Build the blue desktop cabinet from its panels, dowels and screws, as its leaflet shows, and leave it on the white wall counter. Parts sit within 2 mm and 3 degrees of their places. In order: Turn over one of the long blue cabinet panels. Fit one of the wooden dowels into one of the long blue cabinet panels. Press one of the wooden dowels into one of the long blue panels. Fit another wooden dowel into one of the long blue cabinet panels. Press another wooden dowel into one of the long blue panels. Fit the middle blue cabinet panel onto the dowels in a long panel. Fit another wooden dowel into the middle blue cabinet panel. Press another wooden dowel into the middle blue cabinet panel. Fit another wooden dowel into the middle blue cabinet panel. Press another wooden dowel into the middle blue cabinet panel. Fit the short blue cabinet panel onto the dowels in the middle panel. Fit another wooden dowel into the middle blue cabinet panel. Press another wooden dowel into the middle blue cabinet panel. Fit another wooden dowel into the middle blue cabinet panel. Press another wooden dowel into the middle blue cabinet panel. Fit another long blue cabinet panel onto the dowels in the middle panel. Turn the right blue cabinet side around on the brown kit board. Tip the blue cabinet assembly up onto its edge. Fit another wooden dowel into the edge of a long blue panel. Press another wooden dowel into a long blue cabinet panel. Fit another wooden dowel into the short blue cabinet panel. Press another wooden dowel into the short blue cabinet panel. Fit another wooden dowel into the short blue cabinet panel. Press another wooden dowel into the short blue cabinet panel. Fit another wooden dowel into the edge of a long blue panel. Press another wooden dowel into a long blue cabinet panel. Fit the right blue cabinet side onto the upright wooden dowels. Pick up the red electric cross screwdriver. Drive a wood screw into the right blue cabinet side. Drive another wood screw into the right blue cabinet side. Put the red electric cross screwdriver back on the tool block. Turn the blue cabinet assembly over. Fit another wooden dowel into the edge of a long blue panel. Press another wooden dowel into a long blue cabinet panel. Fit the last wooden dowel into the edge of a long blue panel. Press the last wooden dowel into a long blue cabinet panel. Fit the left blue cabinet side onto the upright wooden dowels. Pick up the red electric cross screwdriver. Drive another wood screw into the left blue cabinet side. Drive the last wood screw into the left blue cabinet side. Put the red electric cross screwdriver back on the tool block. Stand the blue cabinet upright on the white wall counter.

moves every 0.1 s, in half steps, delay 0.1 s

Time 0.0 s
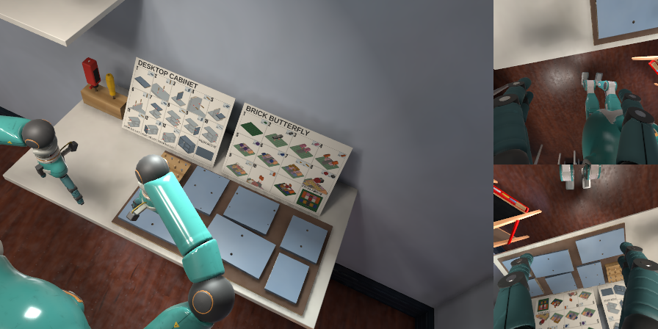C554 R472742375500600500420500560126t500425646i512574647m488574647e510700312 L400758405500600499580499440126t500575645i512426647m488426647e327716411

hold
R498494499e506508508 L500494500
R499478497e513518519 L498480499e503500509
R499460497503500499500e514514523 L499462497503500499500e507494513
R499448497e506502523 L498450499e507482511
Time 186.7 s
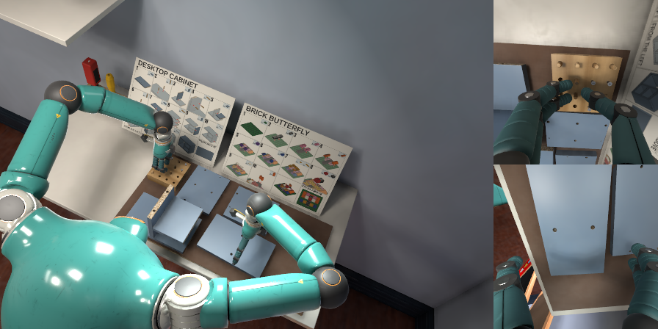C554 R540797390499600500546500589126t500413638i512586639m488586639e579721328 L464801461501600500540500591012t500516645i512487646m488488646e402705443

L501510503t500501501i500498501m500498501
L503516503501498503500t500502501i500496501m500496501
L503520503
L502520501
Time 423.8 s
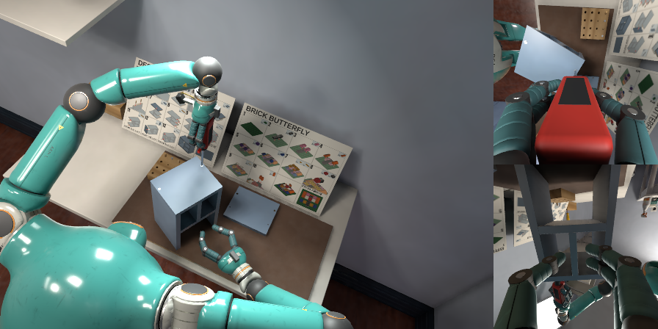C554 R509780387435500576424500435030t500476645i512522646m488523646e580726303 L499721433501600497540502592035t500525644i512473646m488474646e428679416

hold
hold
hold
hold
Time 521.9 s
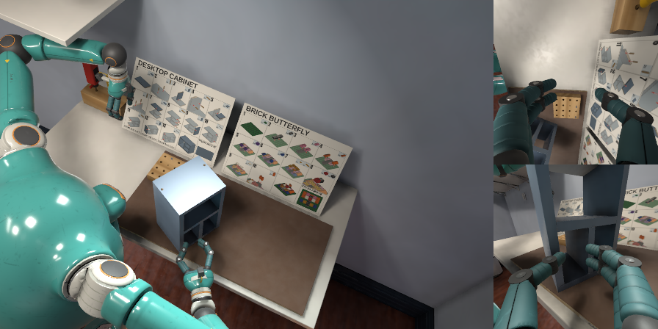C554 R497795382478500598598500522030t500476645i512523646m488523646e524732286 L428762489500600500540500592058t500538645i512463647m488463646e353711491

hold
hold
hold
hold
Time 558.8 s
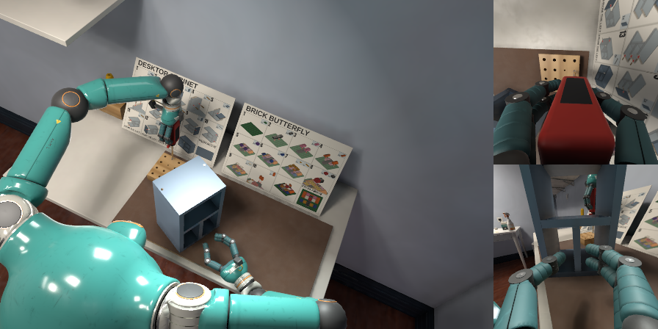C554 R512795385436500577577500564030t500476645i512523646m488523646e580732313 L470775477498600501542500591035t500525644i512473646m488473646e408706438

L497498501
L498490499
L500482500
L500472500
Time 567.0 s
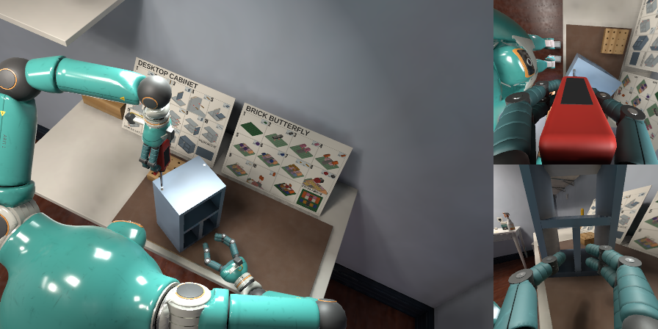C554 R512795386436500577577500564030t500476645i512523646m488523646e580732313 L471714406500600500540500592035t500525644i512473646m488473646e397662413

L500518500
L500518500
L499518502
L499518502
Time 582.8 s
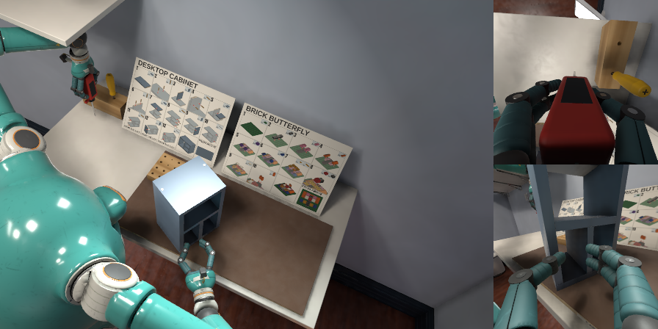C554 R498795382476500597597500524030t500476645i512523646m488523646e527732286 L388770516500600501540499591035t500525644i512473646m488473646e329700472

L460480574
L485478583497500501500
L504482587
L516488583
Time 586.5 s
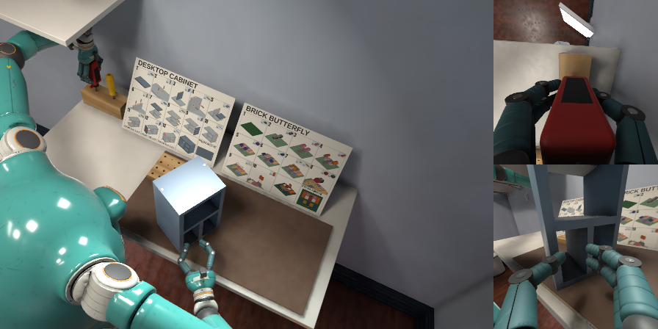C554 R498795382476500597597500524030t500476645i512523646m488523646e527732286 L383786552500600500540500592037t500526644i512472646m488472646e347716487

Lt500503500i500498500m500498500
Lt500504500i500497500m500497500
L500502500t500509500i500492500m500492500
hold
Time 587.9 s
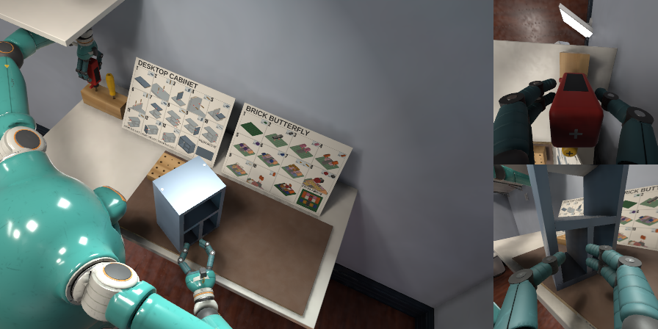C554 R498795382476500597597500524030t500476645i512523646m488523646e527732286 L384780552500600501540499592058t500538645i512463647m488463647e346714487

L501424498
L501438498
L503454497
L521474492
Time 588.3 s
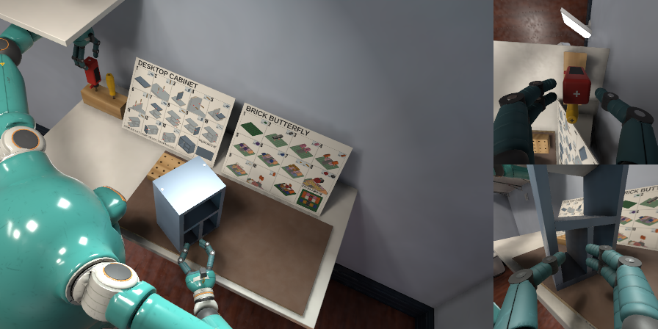C554 R498795382476500597597500524030t500476645i512523646m488523646e527732286 L383765552500600501540499592058t500538645i512463647m488463647e346711486

L541492481
L564502468
L572500455
L545500435
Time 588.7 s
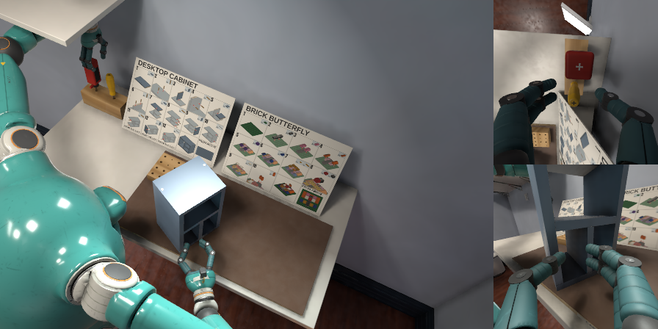C554 R498795382476500597597500524030t500476645i512523646m488523646e527732286 L396763545500600501540499592058t500538645i512463647m488463647e348710487

L510500415500500500500
L485500405
L483500405500500500500
L496500406
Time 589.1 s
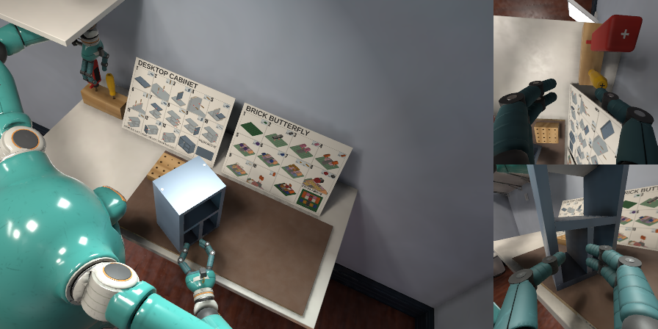C554 R498795382476500597597500524030t500476645i512523646m488523646e527732286 L396763528500600501540499592058t500538645i512463647m488463647e339706481

L511500411
L538500424
L566502437
L580502443
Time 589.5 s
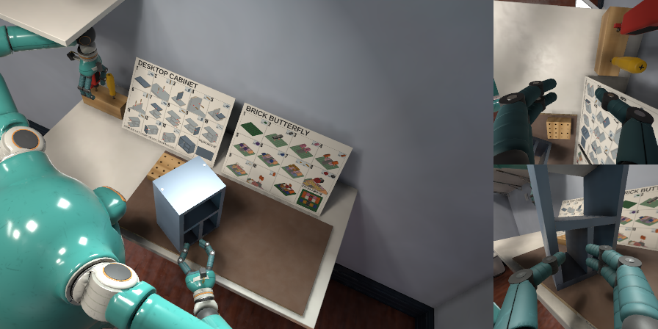C554 R498795382476500597597500524030t500476645i512523646m488523646e527732286 L401763509500600501540499592058t500538645i512463647m488463647e333702476

L580502445500500500500e548514534
L580500445
L578498445
L565504453
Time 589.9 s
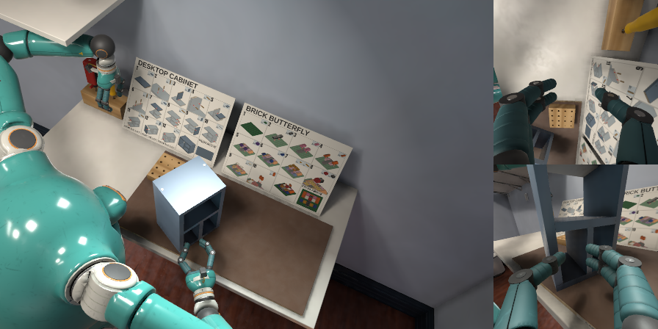C554 R498795382476500597597500524030t500476645i512523646m488523646e527732286 L419763497499600501540499592058t500538645i512463647m488463647e343705483

L553500464
L537500474
L525500481
L511500491
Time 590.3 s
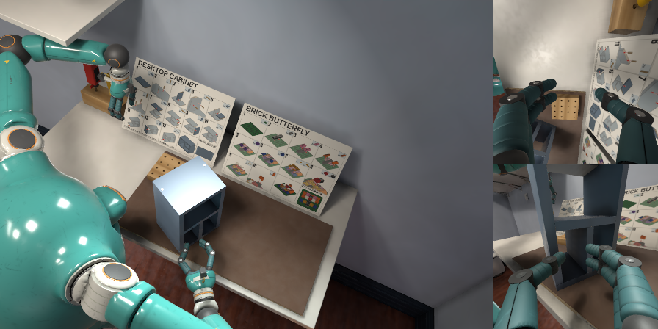C554 R498795382476500597597500524030t500476645i512523646m488523646e527732286 L429763489499600501540500592058t500538645i512463647m488463647e354708488

L505500497
hold
hold
hold
B500497504
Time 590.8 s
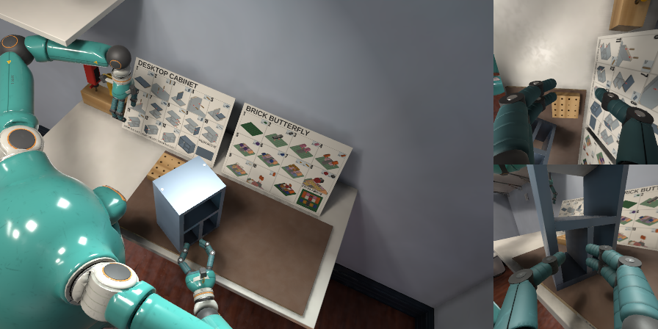C554 R498795382476500597597500524030t500476645i512523646m488523646e527732286 L430763489499600501540500592058t500538645i512463647m488463647e356709489

B499492512
B498485521
B497480528
L501498496 B497475535
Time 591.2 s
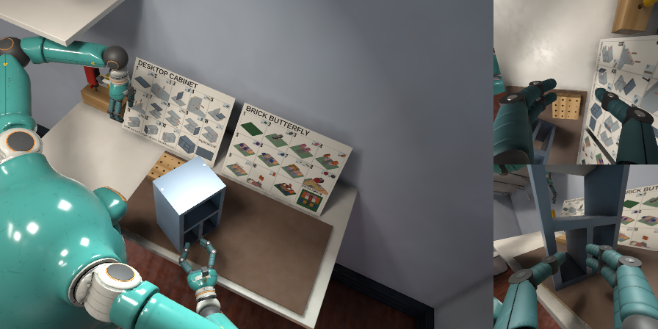C554 R499795382473500596596500527030t500476645i512523646m488523646e531732288 L427763487499600501537500593058t500538645i512463647m488463647e353709484

B497471541
B496468546
B496466549
B496465551
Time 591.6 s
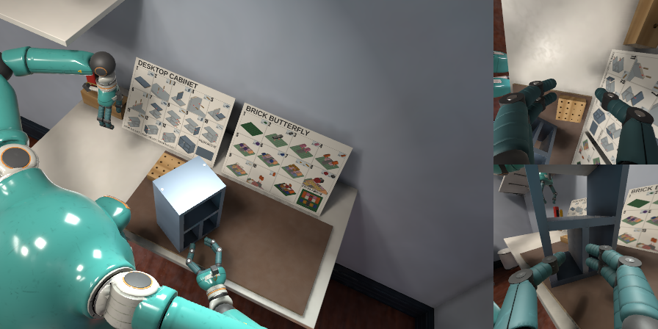C554 R503795383461500592592500539030t500476645i512523646m488523646e546732293 L419763478499600501526500597058t500538645i512463647m488463647e346709467

B496464551
B496465550
B497467547
B497470543
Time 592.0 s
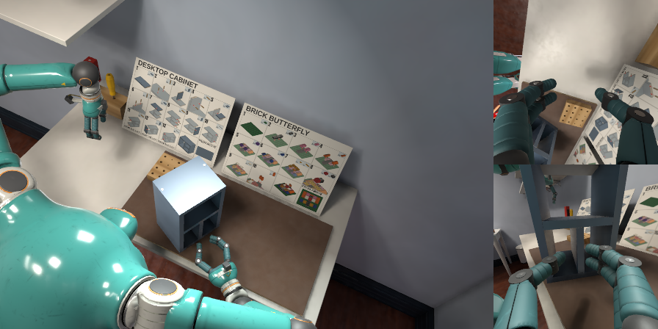C554 R508795384447500585585500553030t500476645i512523646m488523646e564732302 L411763465499600501510499599058t500538645i512463647m488463647e339709443

B497473538
B497478533
B498483525
B498488517
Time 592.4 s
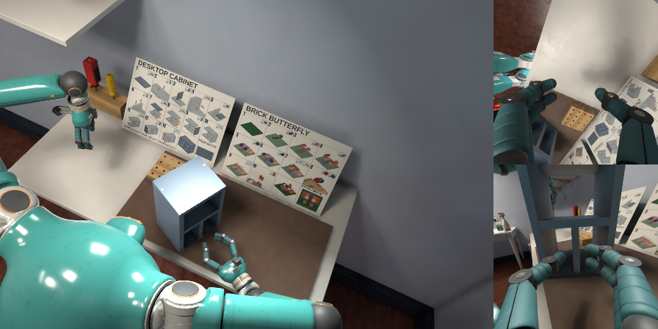C554 R512795386438500578578500562030t500476645i512523646m488523646e577732312 L405763455499600501498499600058t500538645i512463647m488463647e337709424

B499494509
hold
hold
hold
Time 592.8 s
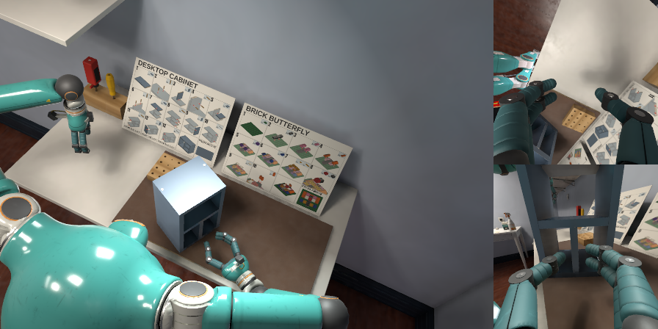C554 R513795387435500576576500565030t500476645i512523646m488523646e581732315 L404763452499600501495499600058t500538645i512463647m488463647e337709419

hold
hold
hold
hold
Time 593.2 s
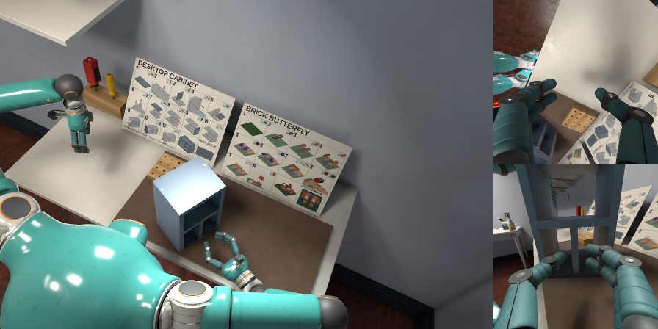C554 R513795387435500576576500565030t500476645i512523646m488523646e581732314 L404763452499600500495500600058t500538645i512463647m488463647e337709419

R487494515 L484488491500506500500
R477490526500498500500 L464472481500514500500
R480490523 L444456470500520500500
R488494513 L434448463498526499500
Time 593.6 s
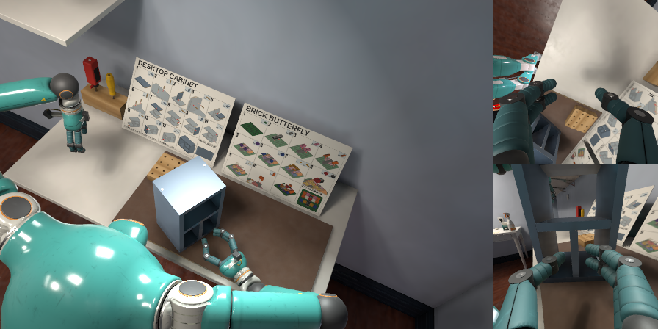C554 R510794390435500576576500565030t500476645i512523646m488523646e581733316 L400760450499600501500499600058t500538645i512463647m488463647e334707416

R494498506 L431444460498528499500
R497500503 L429442459500528500500
R499500502 L428442461499526502500
L430446462497526501500
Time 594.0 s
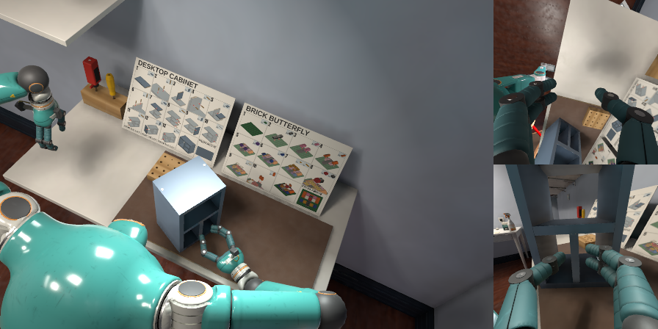C554 R508793392434500575575500566030t500476645i512523646m488523646e580733317 L385748442500600501520499598058t500538645i512463647m488463647e324700400

L441454467498522499500
L454462473498518499500
L468474482497514501500
L478484489499508502500
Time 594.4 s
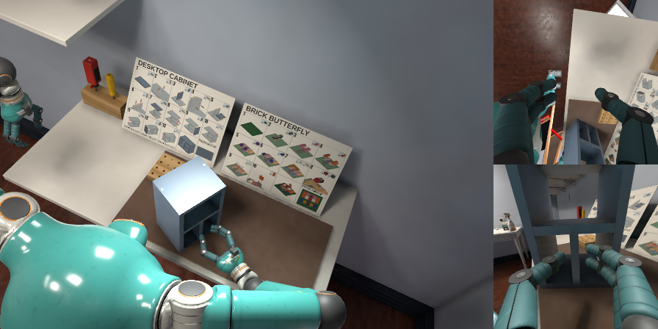C554 R508793392434500575575500566030t500476645i512523646m488523646e580733318 L372738435501600500536500593058t500538645i512463647m488463647e319696385

L489492495500504500500
hold
hold
hold
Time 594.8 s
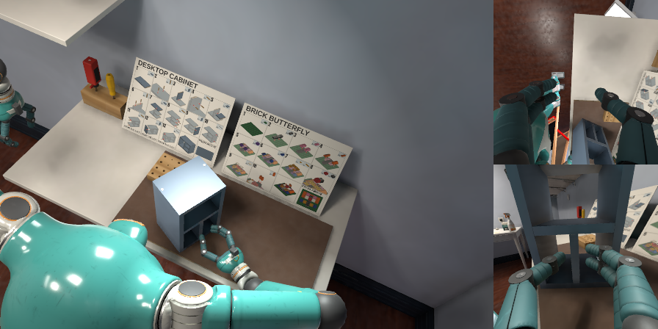C554 R508793392434500576576500566030t500476645i512523646m488523646e580733317 L369736434500600500540500592058t500538645i512463647m488463647e318696382

hold
R489500509
R476500522500502500500
R466500536
R460500542
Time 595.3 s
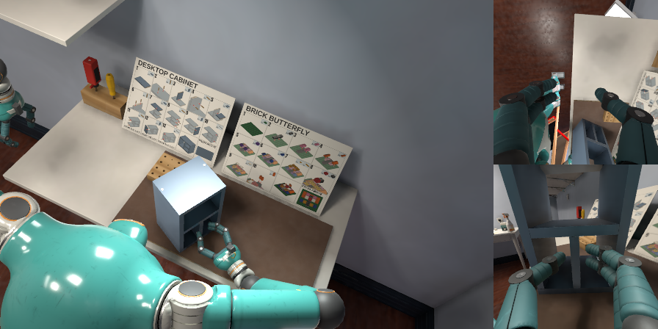C554 R505793395435500576576500565030t500476645i512523646m488523646e580735319 L369736434500600500540500592058t500538645i512463647m488463647e318696382

R458500548
R460500548e490526547
R466500542e489520543
R472500531e491516531
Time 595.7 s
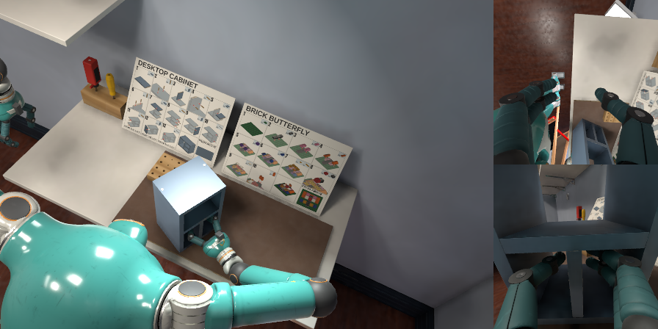C554 R495793406435500576576500565030t500476645i512523646m488523646e578742330 L369736434500600500540500592058t500538645i512463647m488463647e318696382

R481498521
R487500515
hold
hold
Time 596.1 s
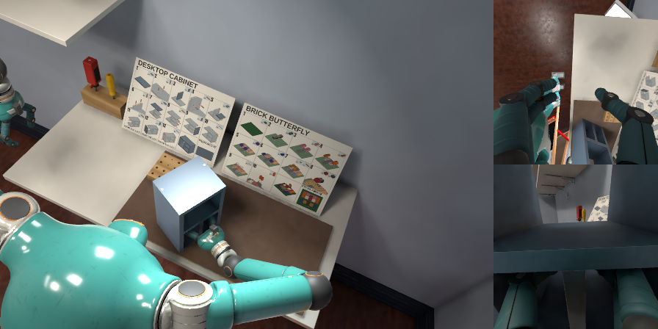C554 R492793410435500576576500565030t500476645i512523646m488523646e577743333 L369736434500600500540500592058t500538645i512463647m488463647e318696382

R500500500
Rt500508500i500492500m500492500
Rt500512500i500488500m500488500
Rt500506500i500495500m500495500
Rt500509497i500493498m500492498
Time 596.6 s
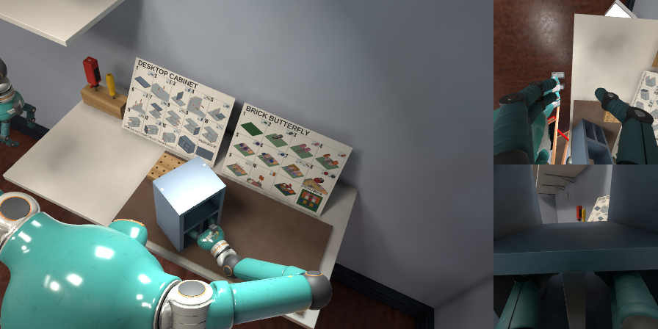C554 R492793410435500576576500565015t500484646i512515647m488515647e577744333 L369736434500600500540500592058t500538645i512463647m488463647e318696382

Rt500520490i500484493m500484493
Rt500530482i500476488m500476488
Rt500532480i500474487m500474487
Rt500532480i500474487m500474487
Rt500532480
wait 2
R492484500
R479468502500498500500
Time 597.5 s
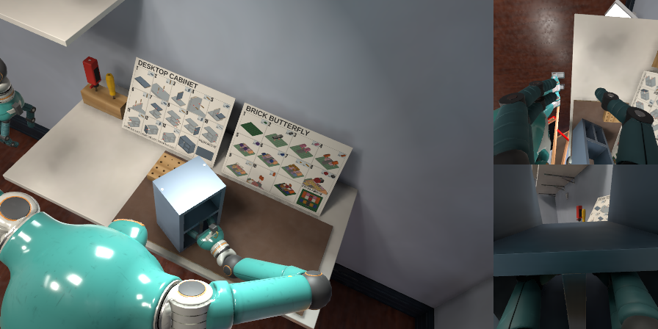C554 R492793410435500576576500565009t500487644i512513646m488513646e577744333 L369736434500600500540500592058t500538645i512463647m488463647e318696382

R444466506503494503500
R413474511506492502500e479526548
R397484508502490501500e468538561
R399484508502490501500e464540562
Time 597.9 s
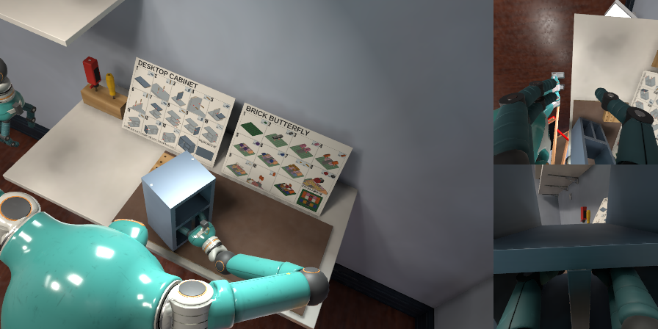C554 R481790411433501574574500567009t500487644i512514646m488513646e575746338 L370735434500600500540500592058t500538645i512463647m488463647e318696382

R400490507501490503500e458542562
R401492507501490503500e450538566
R401490509502490501500e446532567
R402494512502490501500e439530567 L498502499
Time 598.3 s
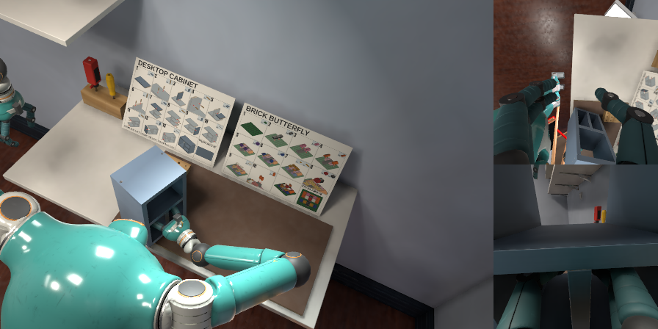C554 R457789413427500568568500573009t500487644i512514646m488513646e563757356 L369735434500600500540500592058t500538645i512463647m488463647e318696382

R404492518503492499500e435524568
R408490526505492497500e431512567
R420478528519492487500e437490566
R436468530533492475500e444468564
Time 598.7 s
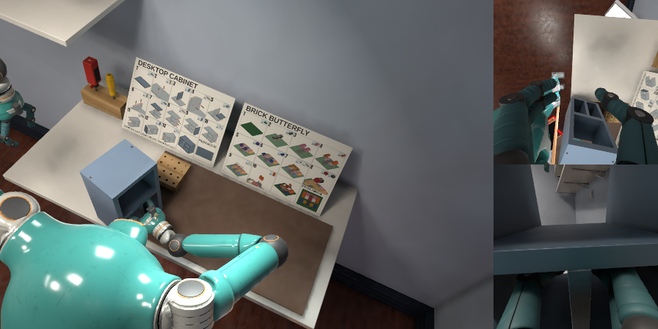C554 R436788417422500563563496578009t500487644i512514646m488513646e549759370 L369735434500600500540500592058t500538645i512463647m488463647e318696382

R449468536539494470500e453456559
R460470546541494471500e455454551
R471474554540494473500e462456541
R482482557538496472500m500473486e469460532
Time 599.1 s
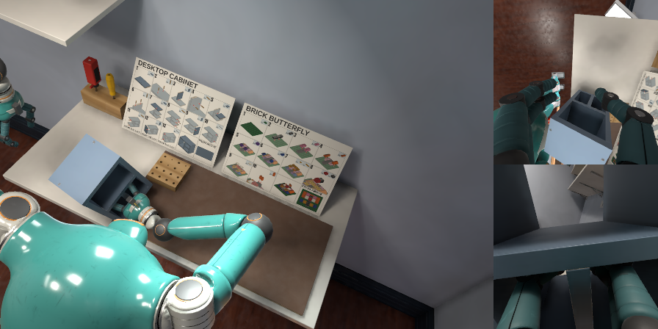C554 R426783424420500559556465575009t500487644i512512646m488514646e541752380 L369736434500600500540500592058t500538645i512463647m488463647e318696382

R492486560540496473500e473466525
R496492561540494473500e475474519
R499498563540494473500e474480517
R499500563539494475500e470486516
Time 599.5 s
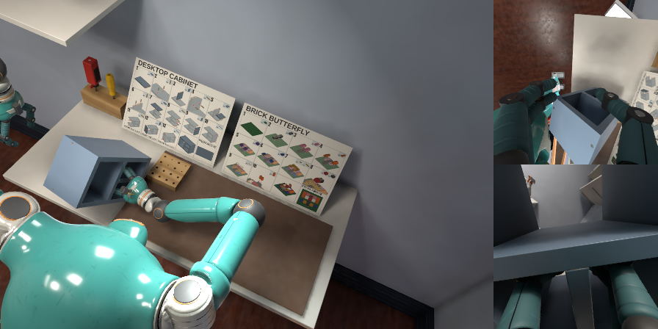C554 R423781437417501556541433561009t500486644i512512646m488514646e535745385 L369736434500600500540500592058t500538645i512463647m488463647e318696382

R499506563541496477500i500477488e466492517
R498512562541496477500e459496519
R498518562541496477500e452500519
R498522560539496476500
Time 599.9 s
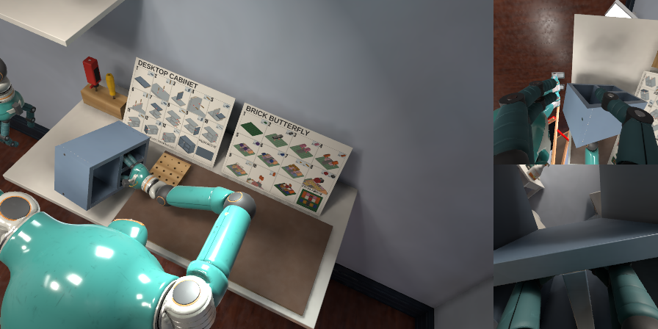C554 R422784451415500552523410537009t500486644i512511646m488513646e527743389 L369736434500600500540500592058t500538645i512463647m488463647e318696382

R500538542531496482500
R500556519520498489500
R501556504510500495500
R502538501507502498500t500534479i500480489
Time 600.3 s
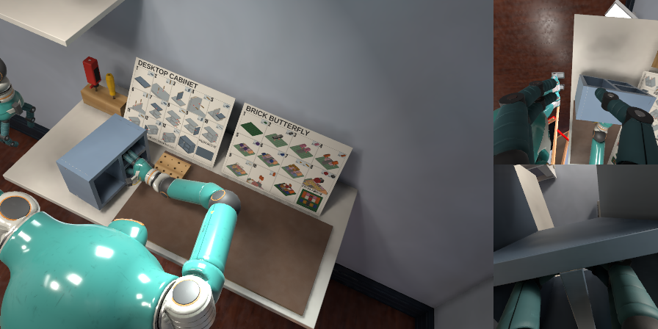C554 R422793461413501549507401514009t500485644i512510646m488513646e517748391 L369736434500600500540500592058t500538645i512463647m488463647e318696382

R501522498i500477487
R499516496499500502500
R499506497
R501506498498500499500
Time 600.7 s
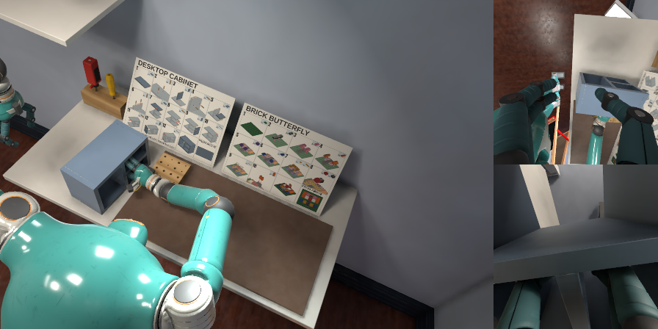C554 R422800461413499550506401509009t500485644i512510645m488513646e514753390 L369736434500600500540500592058t500538645i512463647m488463647e318696382

hold
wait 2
R500496500500500500500
hold
hold
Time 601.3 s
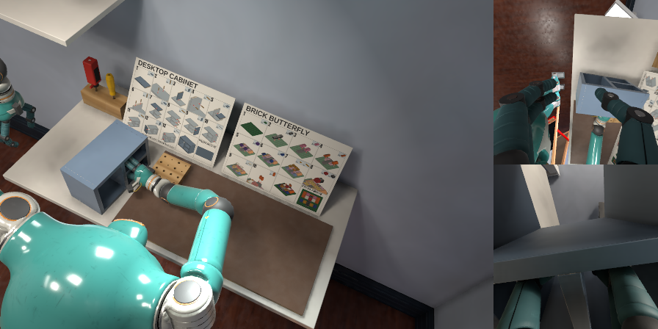C554 R422800461413499550506401509009t500486644i512511646m488513646e513754390 L369736434500600500540500592058t500538645i512463647m488463647e318696382

hold
R500500500t500521490i500484493m500483493
Rt500504499i500497499m500497499
Rt500499500i500501500m500501500
Rt500498500i500502500m500502500
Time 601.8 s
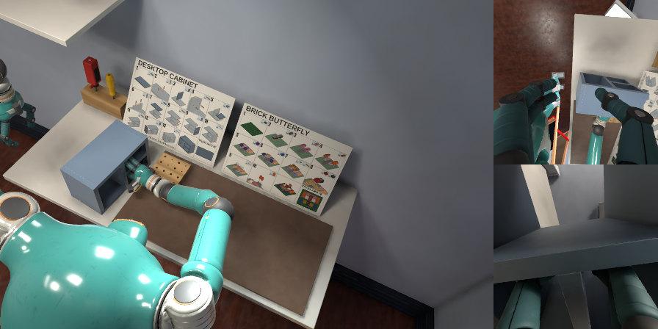C554 R422800461413499550506401509011t500485645i512511646m488514646e513754390 L369736434500600500540500592058t500538645i512463647m488463647e318696382

Rt500497500i500503500m500503500
Rt500494500i500508500m500507500
Rt500493500i500509500m500507500
Rt500496500
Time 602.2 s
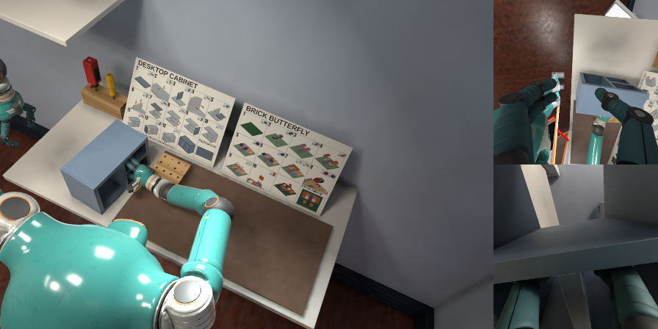C554 R422800461413499550506401509019t500481645i512515646m488518646e513754390 L369736434500600500540500592058t500538645i512463647m488463647e318696382

hold
Rt500499500
hold
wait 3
R505500497
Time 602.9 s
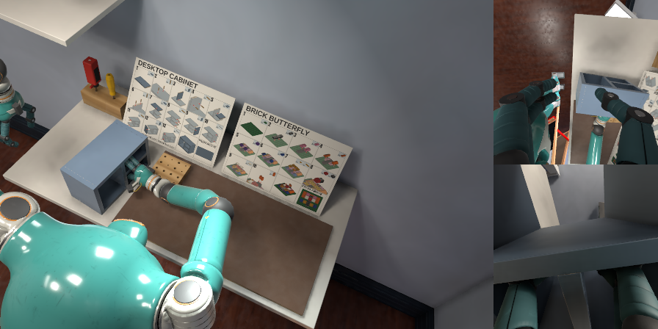C554 R422800461413499550506401509030t500476645i512523646m488523646e513754390 L369736434500600500540500592058t500538645i512463647m488463647e318696382

R521506488498500499500
R539508476
R554504469
R564500463t500492500i500508500m500508500e564484484
